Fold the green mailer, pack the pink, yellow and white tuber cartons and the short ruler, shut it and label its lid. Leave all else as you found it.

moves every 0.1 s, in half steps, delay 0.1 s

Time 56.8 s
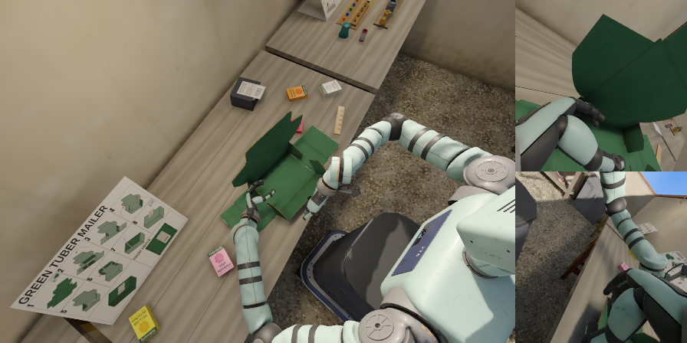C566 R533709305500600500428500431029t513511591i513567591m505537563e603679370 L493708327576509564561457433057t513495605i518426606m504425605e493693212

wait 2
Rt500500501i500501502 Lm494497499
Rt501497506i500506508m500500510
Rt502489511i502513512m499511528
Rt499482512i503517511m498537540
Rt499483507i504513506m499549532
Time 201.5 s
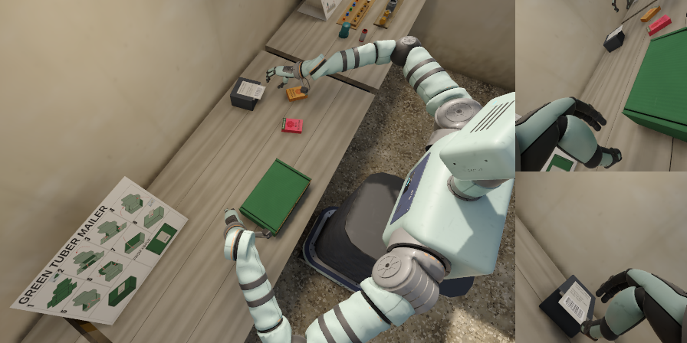C566 R503696439460591515415458532040t513513605i518565605m503565605e613651426 L468699293500600500548500412039t513486605i518435605m504434606e510673208

Re484450495
Re484458493
hold
hold
hold
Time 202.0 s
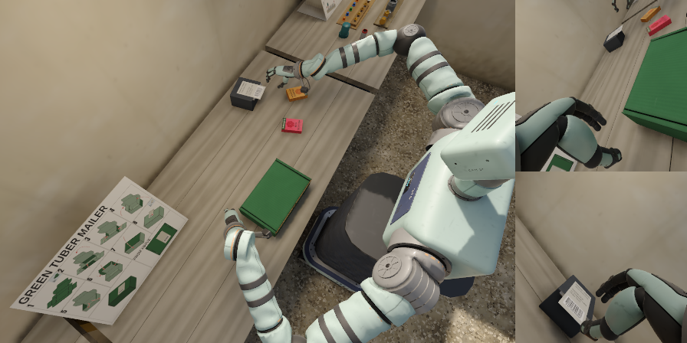C566 R503696439460591515415458532040t513513605i518565605m503565605e610640425 L468699293500600500548500412039t513486605i518435605m504434606e510673208

hold
R504526496509498524500
R506552494518498547500
R508554500519500555500
R506550504519500553500
R498546508516502543500
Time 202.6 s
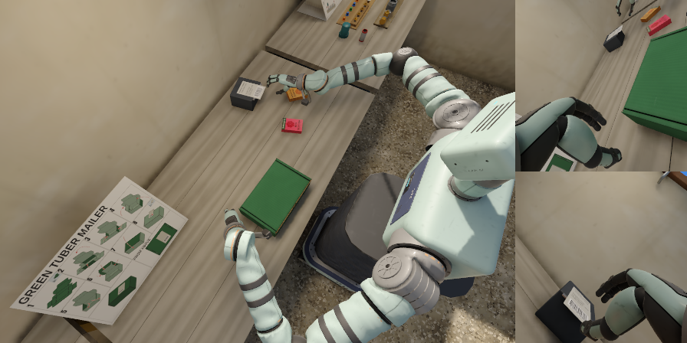C566 R502704438438575522429434525040t513513605i518566605m503565605e617667425 L468699293500600500548500412039t513486605i518435605m504434606e510673208

R485542515512504533500e482634425
R473544517509504526500e455584436
R467536514507502518500e442530465
R462514510e441492487
R467500512
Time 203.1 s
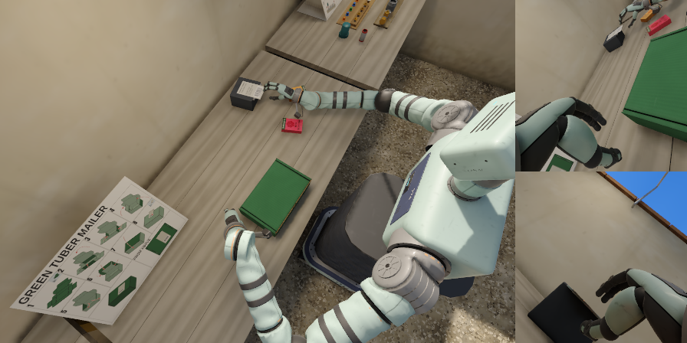C566 R496715442420553530451415518040t513513605i518566605m503565605e612694410 L468699293500600500548500412039t513486605i518435605m504434606e510673208

R475494511
R486494505
R496496502
hold
hold
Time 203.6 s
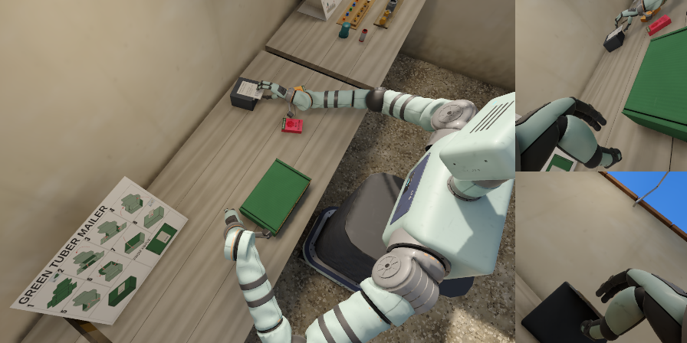C566 R489715444420551530452414518040t513513605i518566605m503565605e604691409 L468699293500600500548500412039t513486605i518435605m504434606e510673208

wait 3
R504496498
hold
R504496498
hold
hold
Rt500503500i500497500m500497500
Rt500505500i500495500m500495500
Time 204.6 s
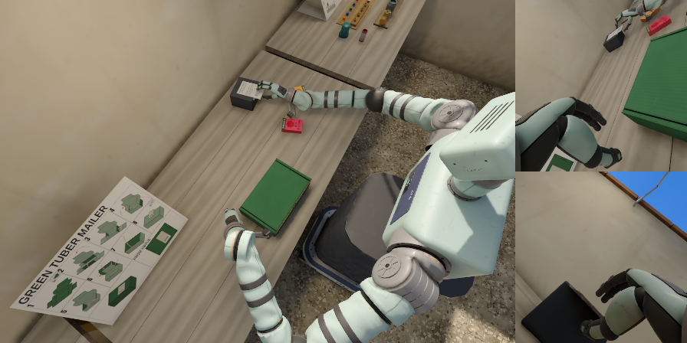C566 R490715444420552530452414518040t513513605i518565605m503565605e604692409 L468699293500600500548500412039t513486605i518435605m504434606e510673208

Rt500505500m500495500
Rt500505500i500495500m500495500
Rt500505500i500495500m500495500
Rm500495500
Rt500505500i500495500m500495500
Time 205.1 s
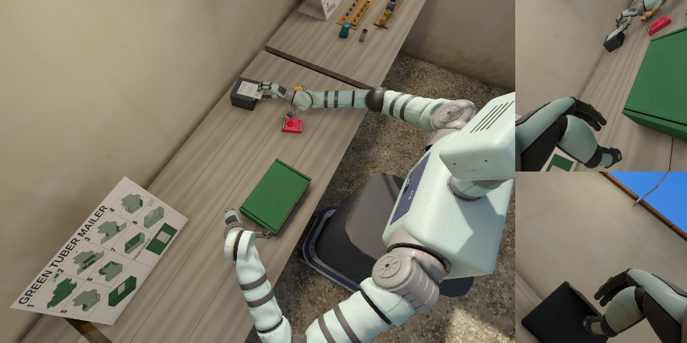C566 R490715444420552530452414518026t513520605i518558605m503558605e604692409 L468699293500600500548500412039t513486605i518435605m504434606e510673208

Rt500505500i500495500m500495500
Rt500505500i500495500m500495500
Rt500505500i500495500m500495500
Rt499505500i500495500m500495500
Rt499505500i500495500m500494500
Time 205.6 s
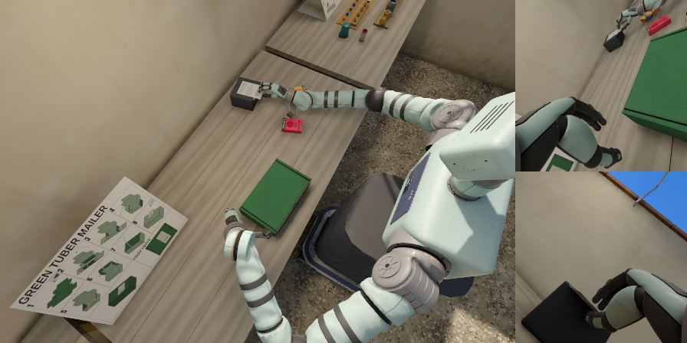C566 R490715444420552530452414518012t513526605i518551605m503550606e604692409 L468699293500600500548500412039t513486605i518435605m504434606e510673208

Rt500505500i500495500m500494500
Rt500506500i500495500m500494500
Rt500506500i500495500m500499499
Rm500498499
Rt501509496i499495497m500495497
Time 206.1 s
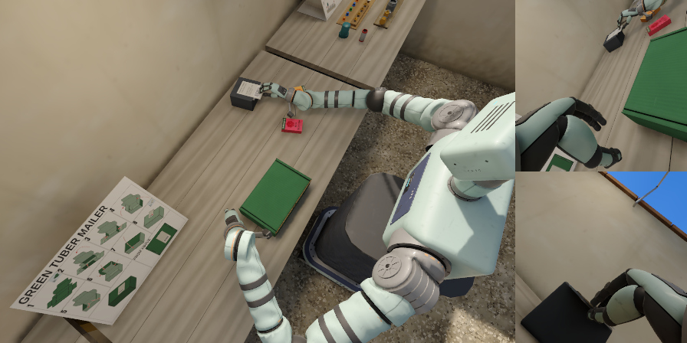C566 R490715444420551530452414518002t513531606i518546606m503546606e604692409 L468699293500600500548500412039t513486605i518435605m504434606e510673208

Rt502516493i499490495m501492497
Rt503521490i499487493m501490495
Rt502519491
Rt502517492
hold
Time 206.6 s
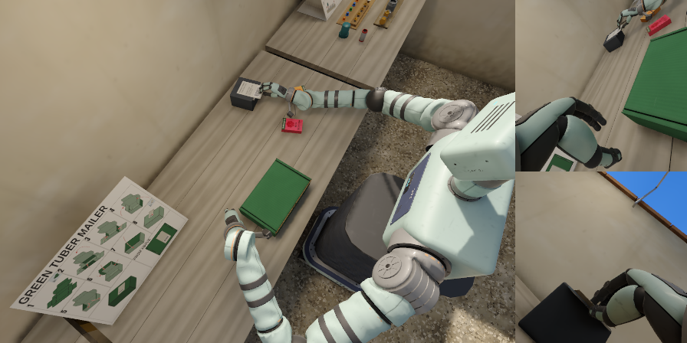C566 R490715444420551530452414518000t513535604i520544605m504546606e604691409 L468699293500600500548500412039t513486605i518435605m504434606e510673208

hold
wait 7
R504500498
R506494496
R510484496
R518472491
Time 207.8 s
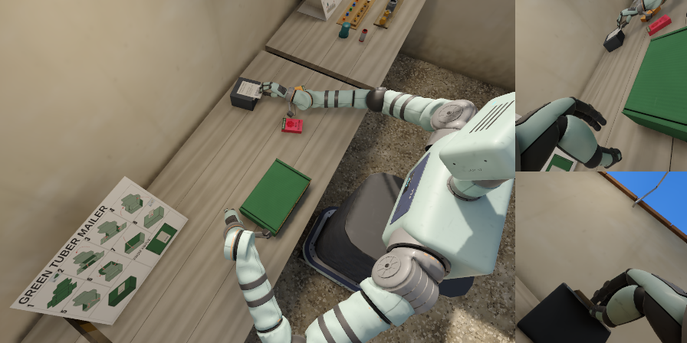C566 R490714444420551530452414518000t513535604i520544605m504545605e604692409 L468699293500600500548500412039t513486605i518435605m504434606e510673208

R525458489
R527446489
R527440489t502516493i496488494
R529430489e538472530
R531422486502500502500e540448544
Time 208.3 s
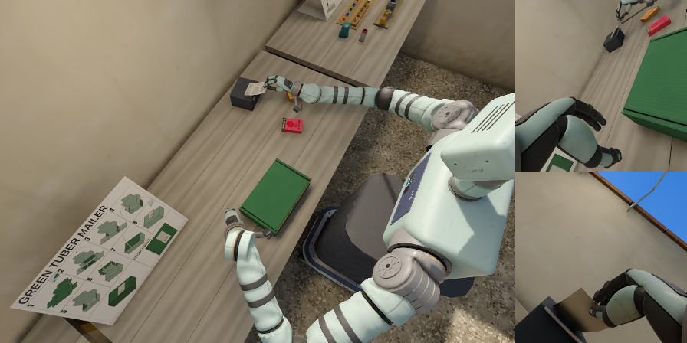C566 R496702442420552530452414518000t513536603i518543604m504543605e613693411 L468699293500600500548500412039t513486605i518435605m504434606e510673208

R535418472
R536422456500502502500
R539448430502502506500
R540478410502502508500e528512497
R539492400502502508500e521526487
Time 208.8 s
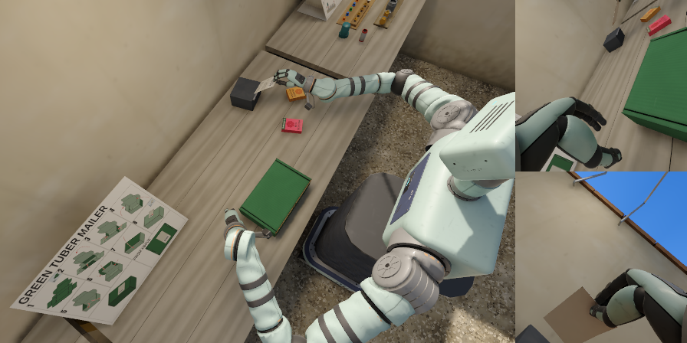C566 R506685429419549532454413517000t513536603i516543604m504543605e625681420 L468699293500600500548500412039t513486605i518435605m504434606e510673208

R539498398502502508500e515540479
R539500398502504510500e509548474
R537500406502504510500
R523496443502502506500
hold
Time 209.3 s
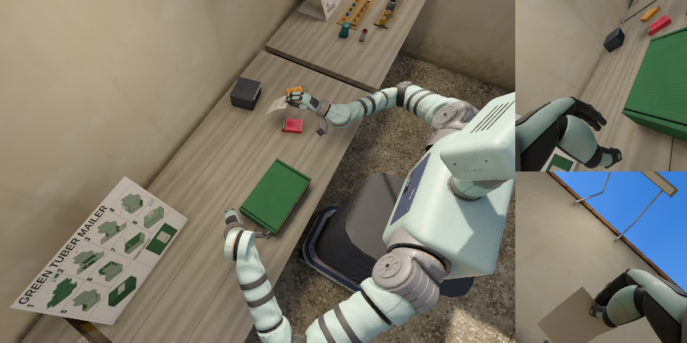C566 R516684403417543536461410517000t513536603i516543604m504543605e629691415 L468699293500600500548500412039t513486605i518435605m504434606e510673208

R502498498
hold
hold
hold
B498502499
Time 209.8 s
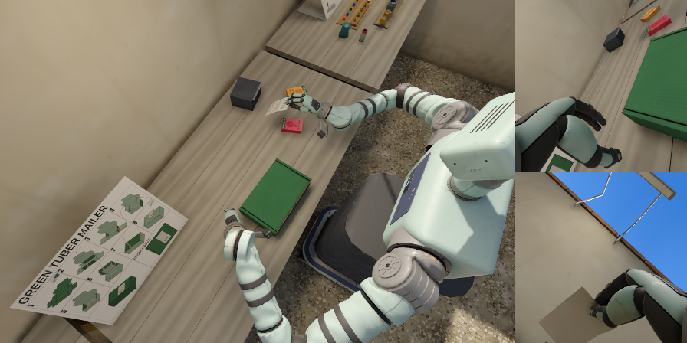C566 R516684402417542536461409516000t513536603i516543604m504543605e629693414 L468699293500600500548500412039t513486605i518435605m504434606e510673208

B492510498
B483520495
B475529493
B468537491
B463542490
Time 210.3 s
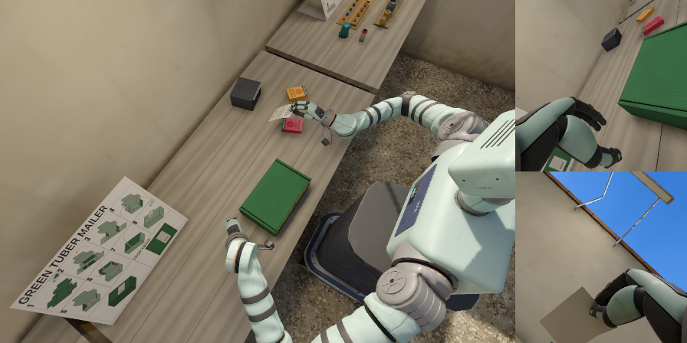C566 R520685392417542537461409517000t513536603i516543604m504543605e633693403 L470699283500600499546500411039t513486605i518435605m504434606e511673199

B461545489
Rt502515494m500494497 B461545489
B464543489
B468538491
B473530493
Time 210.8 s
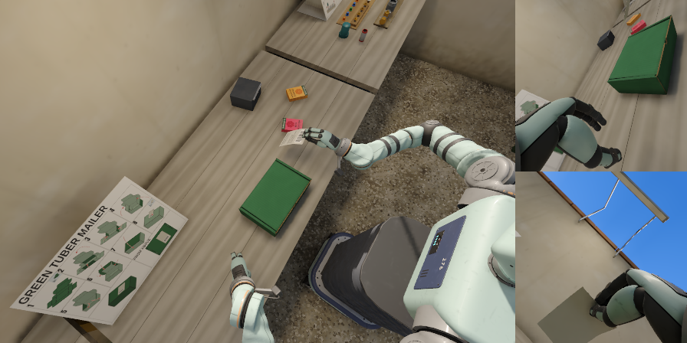C566 R529684363419542541462409518000t512536603i516543604m504543605e642693371 L475699256500600500542500409039t513486605i518435605m504434606e512673173

B481521495
B491511497
hold
hold
hold
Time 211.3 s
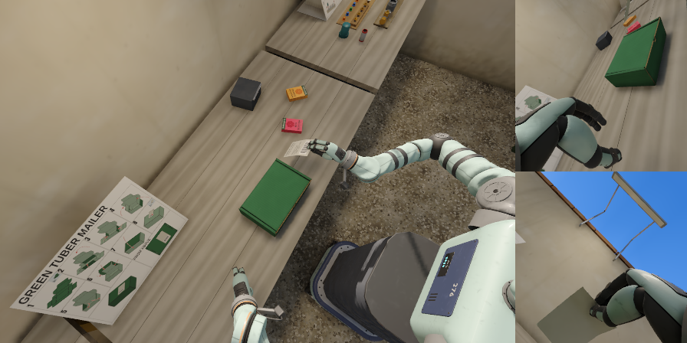C566 R531684354420542542462409519000t512536603i516543604m503543605e646693358 L476699249500600500541500409039t513486605i518435605m504434606e512673162

hold
hold
hold
hold
hold
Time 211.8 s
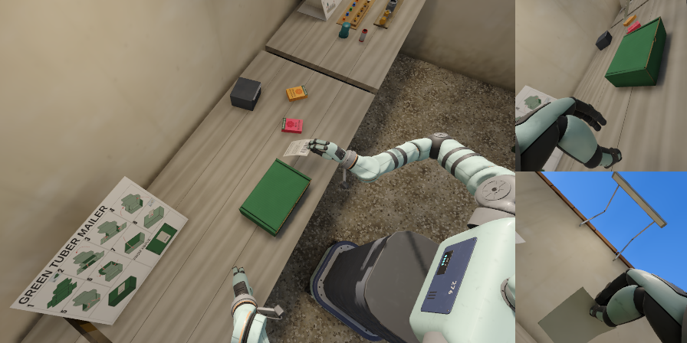C566 R532684354420542542462409519000t512536603i516543604m503543605e645693358 L476699248500600500541500409039t513486605i518435605m504434606e512673161

hold
R498498492 L504496506502502500500t500499500m500501500
R476498461500504500500 L512494537508510502500t500493500i500506500m500507500
R452500428500508500500e420546460 L518494573514518503500t500488500i500511500m500512500
R440502413500510500500e403550445 L518496589518522503500i500512500m500512500
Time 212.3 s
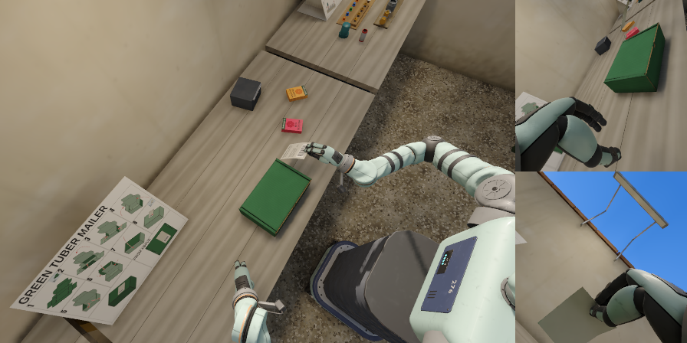C566 R528685349420542543463409520000t512536603i516543604m503543605e641696356 L478699255499600504536504407033t513483605i518438605m504438606e511675164

R438504411500510500500e403544435 L521494591520524503500t500495499i500503500m500502499
R442504411500510500500e406536429 L523492591520524503500t501485495i500509497m500505498
R446506413500510500500e414526424 L525492591520524503500t500499500i500501500m500501500
R454526428500508500500e439520431 L523492591520524503500t501490497i500508498m500506499
R467548448500504500500e463516446 L523494593520524503500t502484493i499512496m500508497
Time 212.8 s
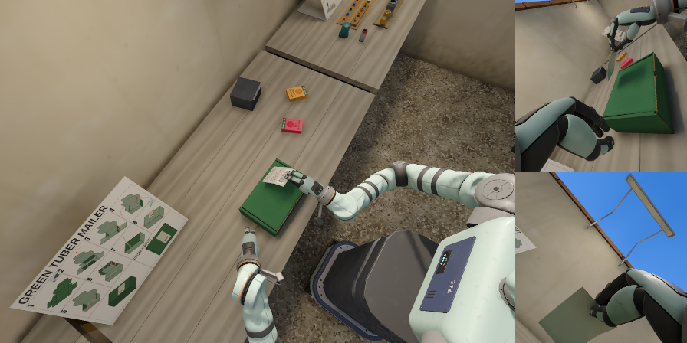C566 R510687325425542551465409524000t512536603i516543604m503543605e616707338 L483698281500598522514521403009t513470603i518448604m504447605e508684182

R485546473e487512471 L523494593520522503500t499503501i500498501m500499500
R500532492e500508490 L523494593520522505500t500498500i500501500m500501500
R508520498498500500500t501515494i500486494e506506496 L523494593522524505500t499511504i501494502m500496502
R512514495 L520494587520522503500
R516518491i500487494 L515494551512512501500
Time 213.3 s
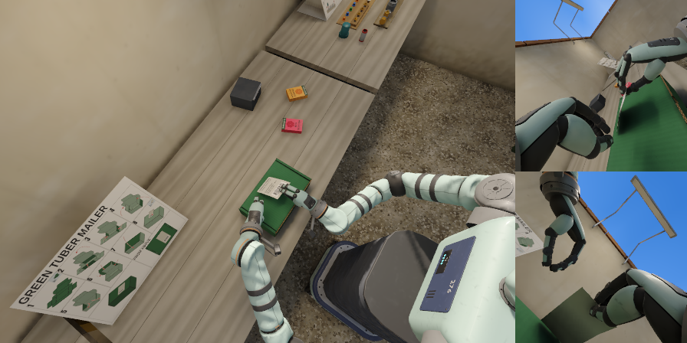C566 R508698320426542552465409525000t513535604i518543605m503543605e612710329 L488697307505592539492539408005t513468603i518450604m504449604e509690204

R517522489i497491496 L509498522
R515524489 L510506532
R515530489t503516493i502487493 L513514559
R514532493 L516520575
R510528498 L518522575
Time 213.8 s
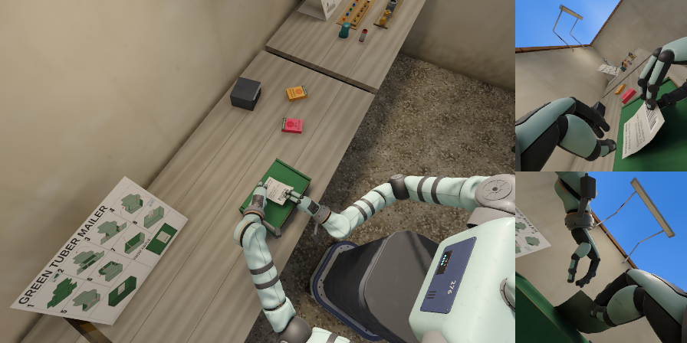C566 R511706317426542552465409524000t511535604i516542604m503543605e616713327 L491699320506591542489542410013t513473605i518448605m504448605e511690216

R506514498 L515534561
L512544541
L509538520
L504528504
L502518498
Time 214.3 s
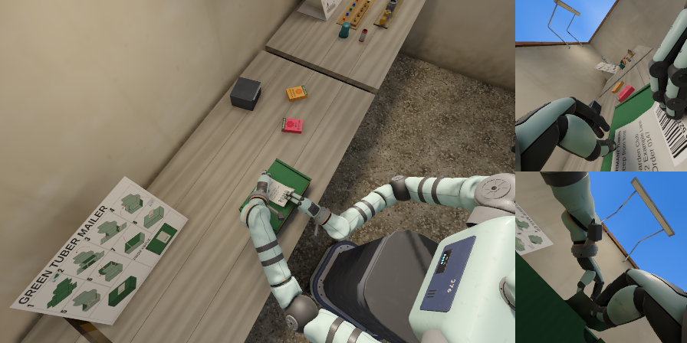C566 R512709317426542552465409525000t511535604i515542604m503543605e617714326 L494709333506591542488542410013t513473605i518448605m504448605e516690229

L502512498
L502510500
Lt499504501
hold
Lt499506501
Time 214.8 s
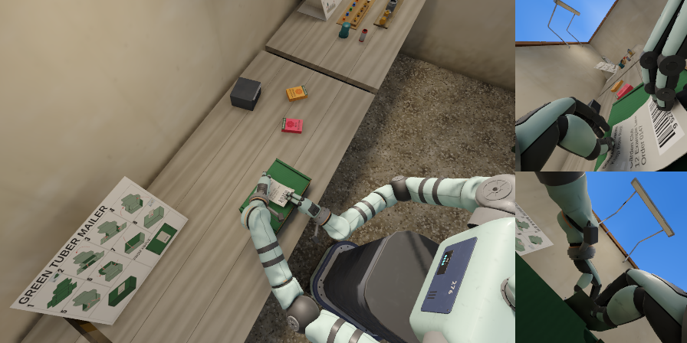C566 R512709317426542552465409525000t511535604i515542604m503543605e617714326 L493711332505591542489542410009t513470603i518448605m504448605e517691229

Lt499507502
Lt499508502
Lt499509502
R500498502
Lt498510502
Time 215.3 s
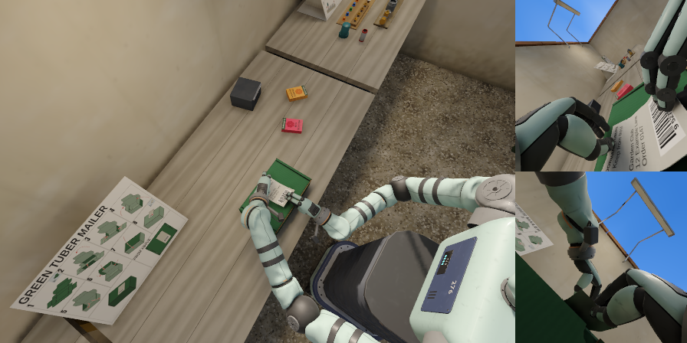C566 R512709317426542552465409525000t511535604i515542604m503543605e617714326 L493711332505591542489542410009t513470603i518448605m504448605e517691229

hold
Lt498511503
hold
Rt501508497i501493497m500497499 Lt498512503
Rt500501500i500499500m500499500 Lt499513502
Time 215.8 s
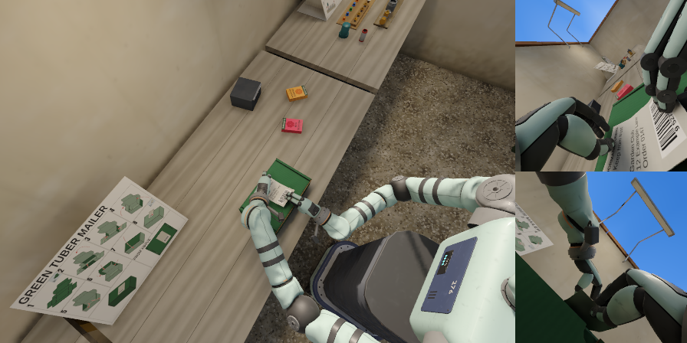C566 R512709317426542552465409525000t511535604i515542604m503543605e617714326 L494711333505591542489542410010t513471604i518448605m504448605e517691229

Rt500499500i500501500m500501500
Rt500498500i500502500m500502500 Lt499514502
Rt500498500i500502500m500503500
Rt500497500i499503500m500503500 Lt498514502
Rt500490500i500509501m500510500 Lt498515502
